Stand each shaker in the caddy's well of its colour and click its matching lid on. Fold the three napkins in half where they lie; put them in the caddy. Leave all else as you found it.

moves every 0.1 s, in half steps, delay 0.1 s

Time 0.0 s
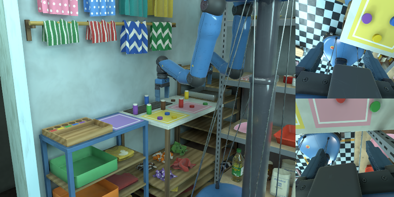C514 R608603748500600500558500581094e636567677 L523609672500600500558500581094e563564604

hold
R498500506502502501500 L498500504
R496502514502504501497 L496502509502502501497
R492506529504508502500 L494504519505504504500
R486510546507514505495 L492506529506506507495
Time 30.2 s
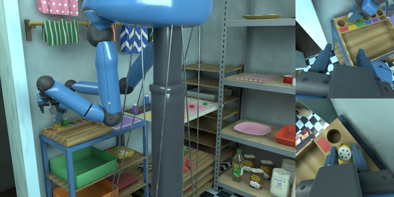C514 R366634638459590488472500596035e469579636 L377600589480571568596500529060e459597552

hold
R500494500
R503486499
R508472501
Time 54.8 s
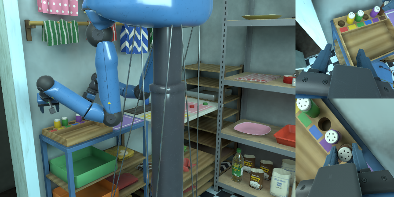C514 R398630673460591488472500596034e492590645 L376600589480571568596500529060e458597552

R502514501
R503514499
R501510498
R500504500
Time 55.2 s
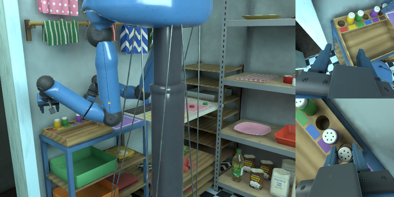C514 R399633673460591488472500596034e493591645 L376600589480571568596500529060e458597552

hold
R500500500
hold
hold
R500500500500500500514
R500500500500500500511
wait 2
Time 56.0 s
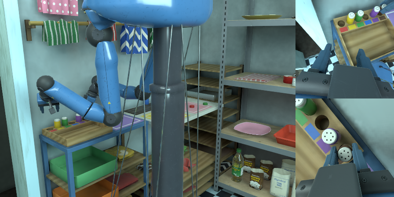C514 R398634673460591488472500596034e493591645 L377600589480571568596500529060e459597552

hold
hold
R502494501
R504486502
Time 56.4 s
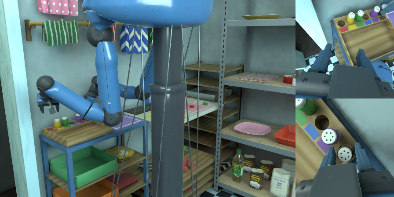C514 R398634673460591488472500596045e493591645 L376600589480571568596500529060e459597552

R508472501
R512456503
R521446507500502500510
R536440513500504500500
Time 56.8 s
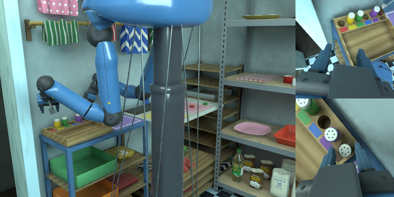C514 R400628674460591488472500596045e493591645 L376600589480571568596500529060e458597552

R550452522500512500500
R559476530500524500500
R569494537500532500500
R576496540499534502500
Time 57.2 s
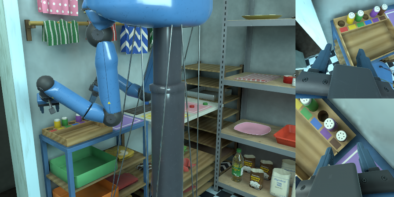C514 R410618679459591493482499598055e499593644 L376600589480570568596500529060e458597552

R580496541500534500500
R580498541500532500500
R581498544500530500500
R584498547500532500500
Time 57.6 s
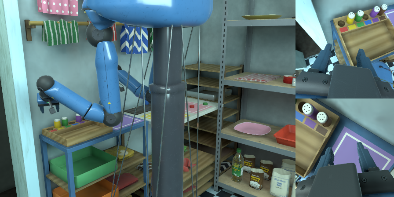C514 R428617688457590503507500600055e510596640 L377600589480570568596500529060e458597552

R584498552500530500500
R580498557500530500500
R575498563501528498500
R572502570501524498500
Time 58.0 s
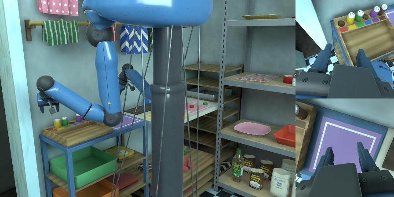C514 R446617699459590513531500595055e518597636 L377600589480570568596500529060e458597552

R566502579500520500500
R560502583500516500500
R555504585501514498500
R552504586501512498500
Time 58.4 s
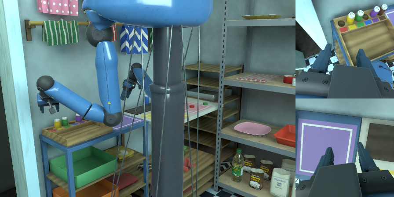C514 R461617716461590519545501589055e518597640 L377600589480570568596500529060e458597552

R550504585501510498500
R552502586501510498500
R552502586500510500500
R552504586500510500500
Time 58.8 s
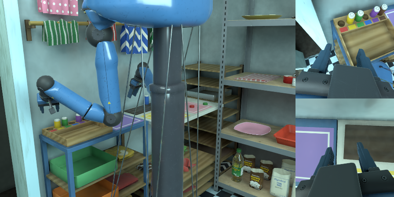C514 R473618735463591522552501585055e517594651 L376600589480570568596500529060e458597552

R552504586501512498500
R552502586503512499500
R551502583503510499500
R553502584500510500500
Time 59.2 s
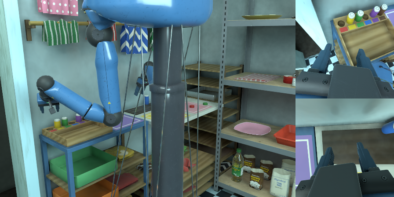C514 R485619754465590525559501580055e517590664 L377600589480571568596500529060e459597552

R553502584500510500500
R551502583501510498500
R545504576501510498500
R538502562502508501500
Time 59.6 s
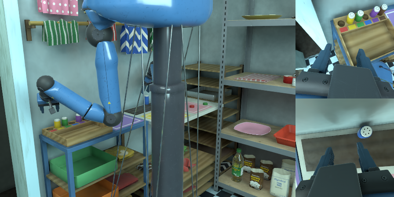C514 R496620773467591527565501576055e520583679 L377600589480570568596500529060e459597552

R528500545502506501500
R515500526
R507498514501502498500
hold
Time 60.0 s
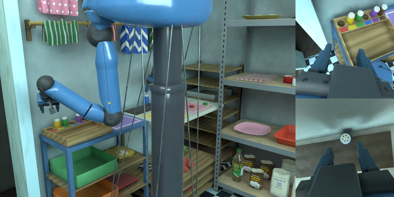C514 R503620784468590529568501573055e522577687 L377600589480571568596500529060e459597552

hold
hold
R500500500
R500502500
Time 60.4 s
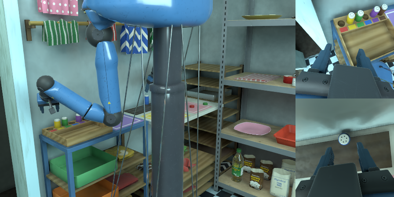C514 R503620784469591529569500573055e522577688 L377600589480571568596500529060e458597552

R497506501
R494514504
R492522509
R488532512
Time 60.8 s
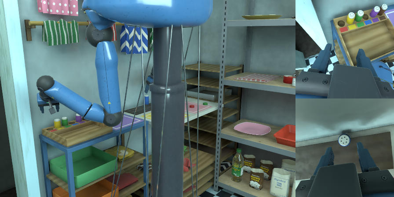C514 R502623785469591529569500573055e522576688 L377600589480571568596500529060e459597552

R483542514
R483542514
R485534513
R490526509
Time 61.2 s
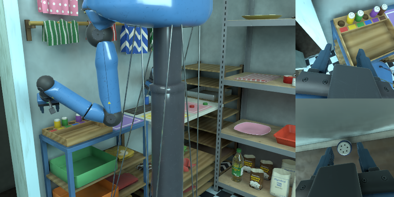C514 R499631788469591529569500573055e521574691 L377600589480571568596500529060e459597552

R493514506
R497506503
hold
hold
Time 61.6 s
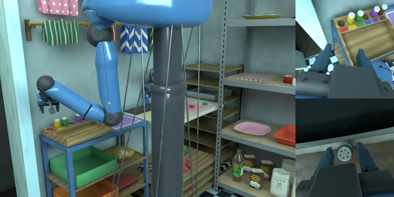C514 R498635789469591529569500573055e520572693 L377600589480571568596500529060e459597552

R501500498500500500460
R501500498500500500460
R500500500500500500460
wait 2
R500500500500500500460
R500500500500500500490
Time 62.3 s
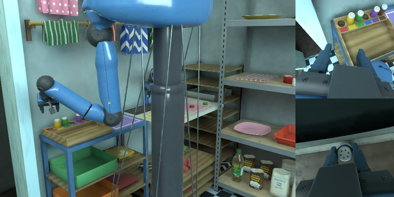C514 R497635789469591529569500573035e520572693 L377600589480571568596500529060e459597552

R500500500500500500490
R500500500500500500490
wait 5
R504492495
R508482492
R515468487
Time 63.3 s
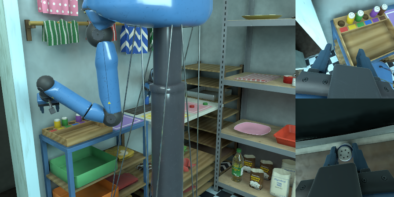C514 R498634789469591529569500573035e520572692 L377600589480571568596500529060e459597552

R520454480
R523440466
R520432454
R497448437500494500500
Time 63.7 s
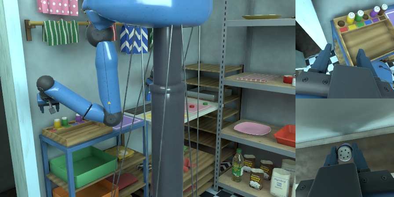C514 R502624784469590529569500572035e522577687 L377600589480571568596500529060e458597552

R471470426500488500500
R454484421498486499500
R445492420498486499500
R444496419499486502500
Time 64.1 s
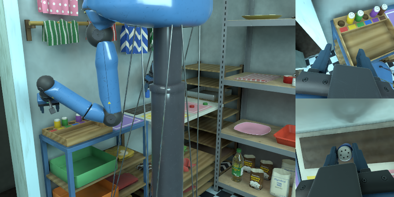C514 R497616769468591527564499577035e521585676 L377600589480571568596500529060e458597552

R444496419499486502500
R445494420500486500500
R445494420500486500500
R444496417497486501500
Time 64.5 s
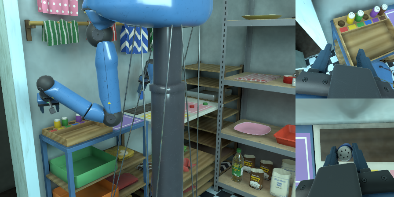C514 R486615751465591524556499583035e518591663 L377600589480571568596500529060e458597552

R444496417497486501500
R445496420500486500500
R445496420500486500500
R445494420499486502500
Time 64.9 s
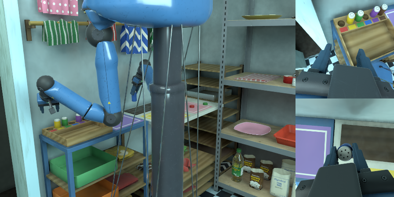C514 R473614733463591520547499588035e516594652 L376600589480571568596500529060e458597552

R445494420499486502500
R443494421497486501500
R439496424498484499500
R436496426500482500500
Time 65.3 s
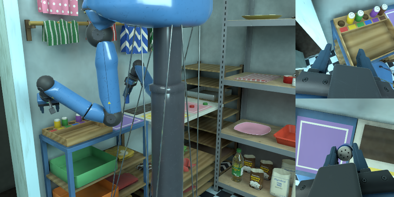C514 R461613715461591516538500593035e517596642 L377600589480571568596500529060e459597552

R433496429499480502500
R431498433499478502500
R429498437499476502500
R426498440500476500500
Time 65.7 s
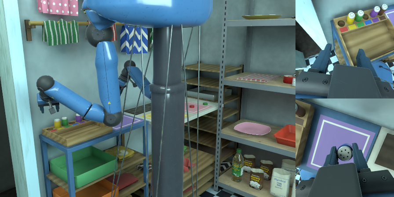C514 R446612699459591510523499597035e516596639 L377600589480571568596500529060e459597552

R423500441498476499500
R423498442497474501500
R421498442499474502500
R421498442499476502500
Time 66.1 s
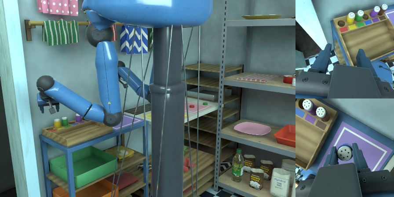C514 R430612686458591502505500600035e510596640 L376600589480571568596500529060e459597552

R423498441500476500500
R423498441500474500500
R423498442499474502500
R423498442499476502500
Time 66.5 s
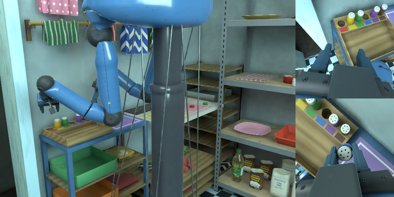C514 R412612672459591494486500599035e500593642 L377600589480571568596500529060e459597552

R424498443500476500500
R428496445500476500500
R432500451499476502500
R440520467499482502500
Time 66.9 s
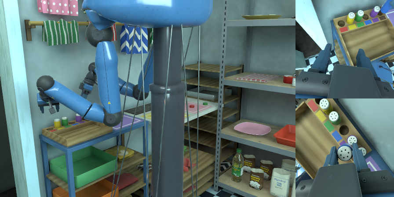C514 R396612659461591486467500594035e488589642 L376600589480571568596500529060e459597552

R450540485499490502500
R463550499
R476548509
R487536510
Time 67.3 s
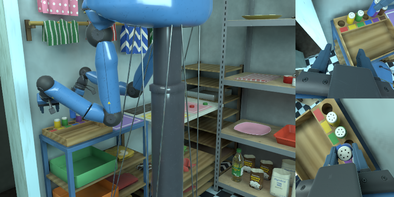C514 R384619654462591482458500591035e481586643 L376600589480571568596500529060e459597552

R492522508
hold
R501502503
R502500501
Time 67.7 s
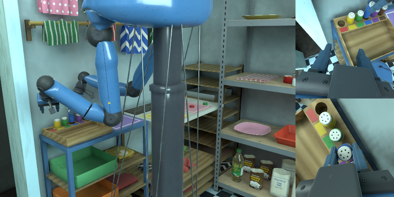C514 R382625656461591482459500591035e480585643 L376600589480571568596500529060e459597552

hold
hold
R500502500
R501504498
R501510498
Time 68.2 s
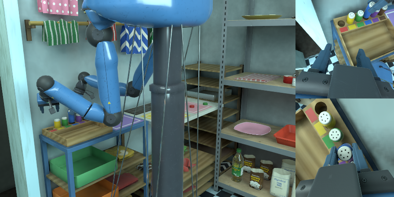C514 R382626656461591482459500591035e480585643 L376600589480571568596500529060e459597552

R501514498
R501516498
R501518498
R500516500
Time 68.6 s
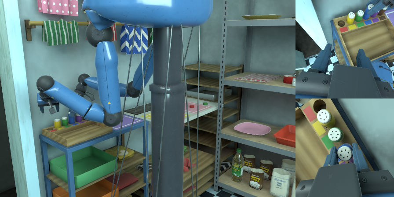C514 R382629656461591482459500591035e481586643 L376600589480571568596500529060e458597552

R500516500
R502516501
R500514500
R500510500
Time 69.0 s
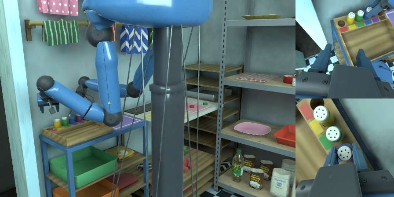C514 R382633656461591482459500591035e481586643 L376600589480571568596500529060e458597552

R500506500
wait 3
R500500500500500500515
R500500500500500500511
hold
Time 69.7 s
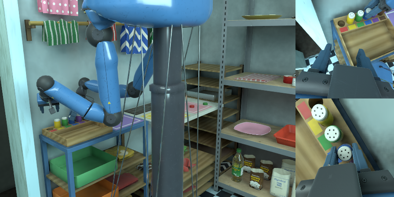C514 R382634656461591482459500591035e481586643 L376600589480571568596500529060e459597552

hold
hold
hold
R502494501
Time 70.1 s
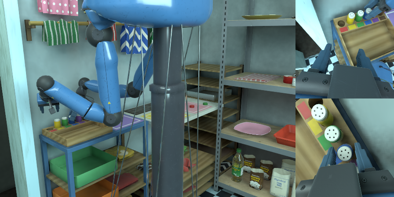C514 R382634656461591482459500591046e481586643 L376600589480571568596500529060e459597552

R504486502
R507474503
R511458505
R521444511500500500512
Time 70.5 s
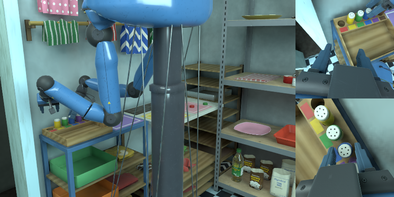C514 R383630656461591482459500591046e482586643 L376600589480571568596500529060e459597552

R536438518500502500500
R548452525501512498500
R555476535501522498500
R565492541498530499500
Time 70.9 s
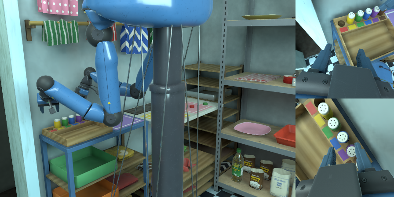C514 R392618661460591486465500594049e486588643 L376600589480570568596500529060e458597552

R573496547498532499500
R578496551500532500500
R580496552500532500500
R581496550501532498500
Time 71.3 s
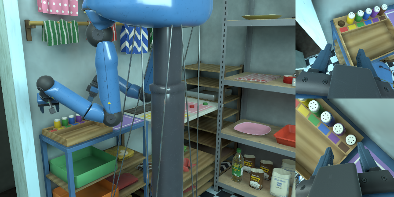C514 R408617672458590495488500599058e498593642 L377600589480570568596500529060e458597552

R581494550501532498500
R581494550500532500500
R582496551500532500500
R584496554501532498500
